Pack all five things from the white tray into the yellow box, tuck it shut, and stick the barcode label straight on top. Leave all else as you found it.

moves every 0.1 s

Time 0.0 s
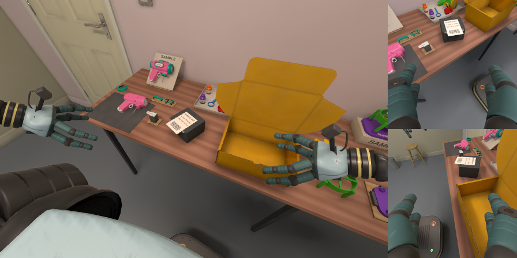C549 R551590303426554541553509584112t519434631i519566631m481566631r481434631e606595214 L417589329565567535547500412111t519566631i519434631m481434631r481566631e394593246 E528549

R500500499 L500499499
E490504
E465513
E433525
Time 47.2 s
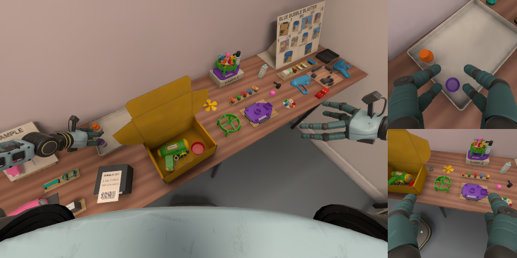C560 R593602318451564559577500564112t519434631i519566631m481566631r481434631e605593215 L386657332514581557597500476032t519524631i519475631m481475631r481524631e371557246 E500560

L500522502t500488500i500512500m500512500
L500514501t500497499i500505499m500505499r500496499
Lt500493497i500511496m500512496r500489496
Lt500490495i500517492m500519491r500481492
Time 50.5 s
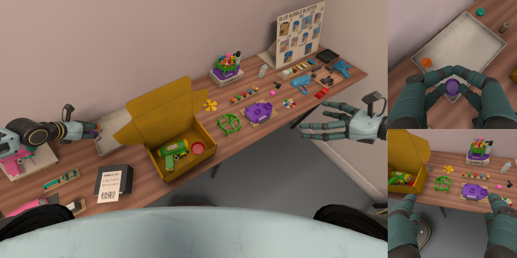C560 R593602318451564559577500564112t519434631i519566631m481566631r481434631e605593215 L392638331514584553597500475000t519508627i519496626m481484631r481517630e370550240 E500560

L533441492492503502500i500490504e499490486
L534441491492503502500t500504501i500495502m500507498r500493498e500494489
L535441491493503501500t500495498i500506497m500515494r500485494
L536442490493503502500t500488495i500516492m500522490r500478490
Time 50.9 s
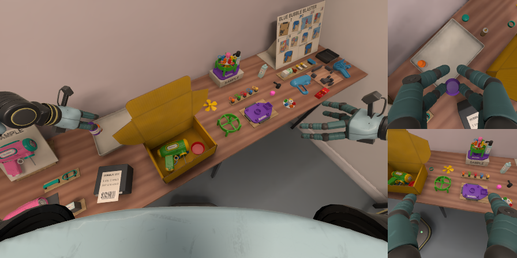C560 R593602318451564559577500564112t519434631i519566631m481566631r481434631e605593215 L404618328513588545596500472008t519513629i519489629m481484631r481517631e370547235 E500560

L538444489493503502500i500515493r500478490
L540445489493503502500t500494497
L542448488493504501500t500502501i500499501m500513495r500487496
L545450487494504501500t500508503i500490504m500503499r500497499
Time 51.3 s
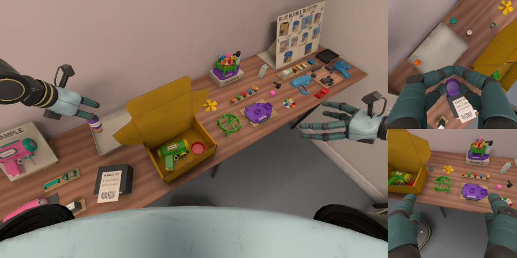C560 R593602318451564559577500564112t519434631i519566631m481566631r481434631e605593215 L417598325512592537595500468000t519508627i519496626m481484631r481517630e370548240 E500560

L549455487495504501500i500490504
L553460486495504501500t500503501i500495502m500507498r500493498
L558468486496504501500t500494498i500507497m500516494r500484494
L562477487497504501500t500488495i500516492m500522490r500477490e518502562
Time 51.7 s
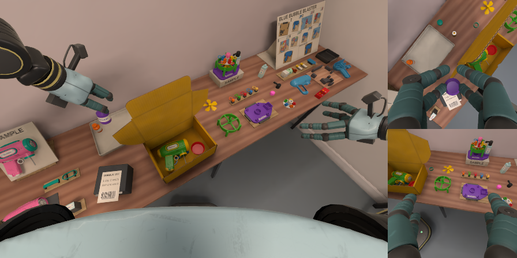C560 R593602318451564559577500564112t519434631i519566631m481566631r481434631e605593215 L435584320512594531593500464007t519513629i519490629m481484631r481517631e372550255 E500560

L564489490499504500500i500515493e524501562
L565502493t500494497i500509495e529502560
L563516496501503499500t500501501i500499501m500512495r500487495
L559527499503502498500t500508503i500490504m500503499r500497499
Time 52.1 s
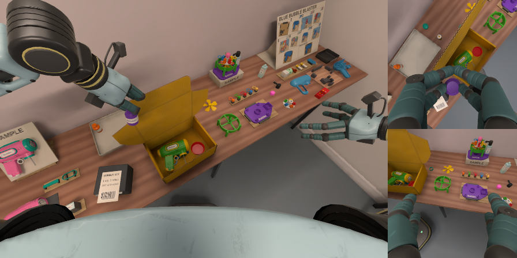C560 R593602318451564559577500564112t519434631i519566631m481566631r481434631e604593215 L458583318512594530592501461000t519508627i519496626m481484631r481517631e381551277 E500560

L554536502504502497500i500490504
L548544505505501497500t500504501i500495502m500507498r500493498
L542549508506500497500t500495498i500506497m500515494r500485494
L536554511506499496500t500488495i500516492m500522490r500478490
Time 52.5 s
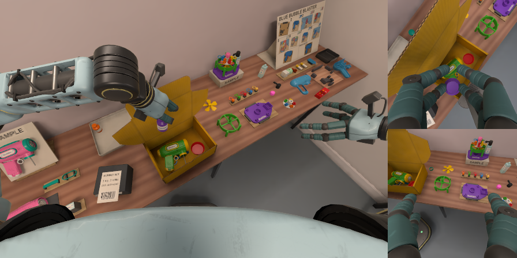C560 R593602317451564559577500564112t519434631i519566631m481566631r481434631e604593215 L476598320515592535592501460008t519513629i519489629m481484631r481517631e393558289 E500560

L531557513506499496500r500478490e522528511
L526559515507498496500t500494497i500510495e520528507
L522561517507497497500t500502501i500499501m500513495r500487496e519530504
L518562518508497497500t500508503i500490504m500503499r500497499
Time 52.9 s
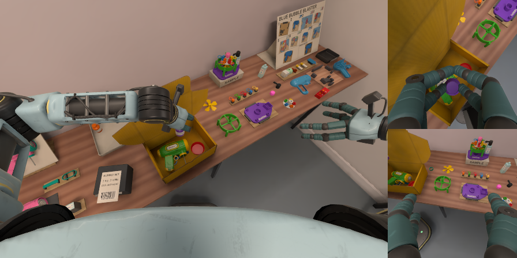C560 R593602317451564559577500564112t519434631i519566631m481566631r481434631e604593215 L487618326517589542593500462000t519508627i519496626m481484631r481517630e401569293 E500560

L514562520508496497500i500490504e517542492
L511562520508496497500t500503501i500495502m500507498r500493498e516551483
L508559519507496497500t500494498i500507497m500516494r500484494e516553477
L505554516506497497500t500488495i500516492m500522490r500478490e515548474
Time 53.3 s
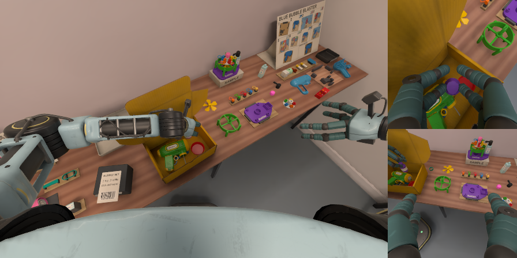C560 R593602317451564559577500564112t519434631i519566631m481566631r481434631e604593215 L492639334517585550594500467007t519513629i519489629m481484631r481517631e408585289 E500560

L503548513505497498500i500515493r500478490e514541474
L501542510504497499500t500494497i500509495e514534476
L500536507503498499500t500501500i500499500m500513495r500487495e512526480
L499529505503499499500t500508503i500490504m500503499r500497499e510521482
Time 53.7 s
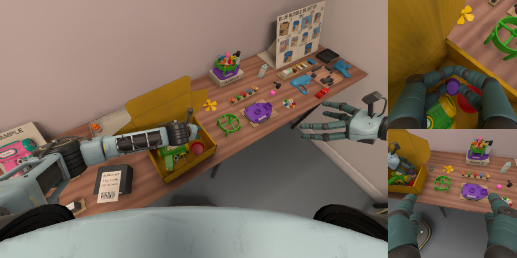C560 R593602317451564559577500564112t519434631i519566631m481566631r481434631e604593215 L494655338517582555595500470000t519508627i519496626m481484631r481517631e414597282 E500560

L498523502i500490504e507516485
L497517501t500504502i500495503m500507498r500493498
L497511499t500501500i500498501m500506498r500493498
L498506500t500503500i500496501m500501499r500498499
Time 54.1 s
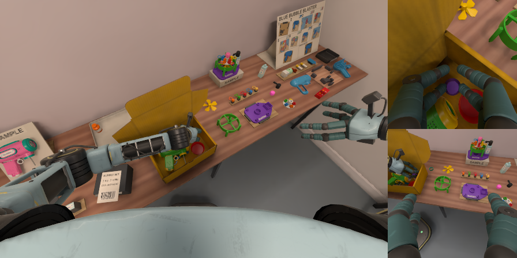C560 R593602317451564559577500564112t519434631i519566631m481566631r481434631e604593215 L494661339518581556596500471010t519514630i519488629m481483631r481518631e416601278 E500560

L498503499t500508501i500490501m500495500r500504500
Lt500509501i500489501m500493500r500506500
Li500491501m500493500r500506500
Lm500496501
